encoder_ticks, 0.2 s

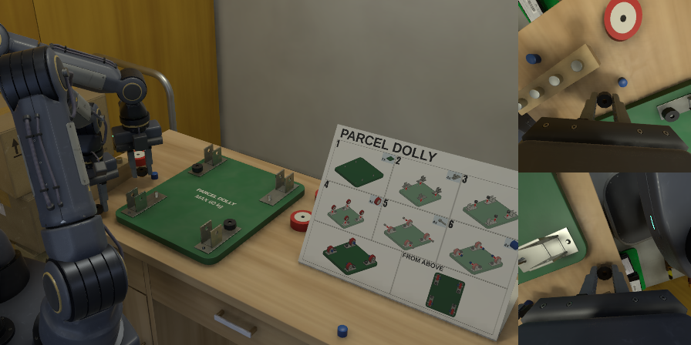R joints -74 45 -32 102 11 54 -33, 321 94 781, 0 0 -100, -95 30 0, 25. L joints -3 36 21 92 -34 66 -84, 483 111 798, 0 0 -100, 85 -53 0, 27. Torso joints 337. Base. Camera -411 -912 1550, 70 52 -50, 59 -81 -2
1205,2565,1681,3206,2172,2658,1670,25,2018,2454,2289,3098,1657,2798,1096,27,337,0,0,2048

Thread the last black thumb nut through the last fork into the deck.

1216,2508,1667,3192,2137,2716,1625,22,1990,2445,2261,3070,1685,2821,1229,21,337,0,0,2048
